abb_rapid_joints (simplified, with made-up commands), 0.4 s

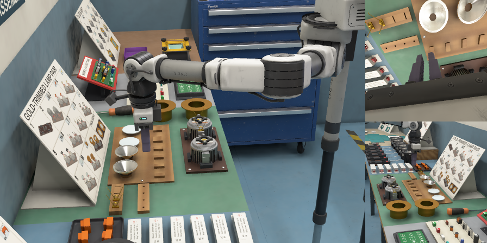R joints -60 100 94 101 80 84 143, 742 79 117, -1 -1 -100, -6 -100 1, 12. Torso joints 590. Base. Camera 766 1242 741, -10 -90 -43, -99 12 -2
MoveAbsJ [-59.6,100.1,94.1,101.1,79.9,84.3,142.8], v10, fine, tool0;
g_MoveTo 11.8;
Set_torso [590.3];
Set_base [0.0,0.0,0.0];

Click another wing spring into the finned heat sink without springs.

MoveAbsJ [-55.6,96.2,97.2,82.7,82.4,83.9,157.1], v300, fine, tool0;
Set_base [-0.1,0.0,0.0];
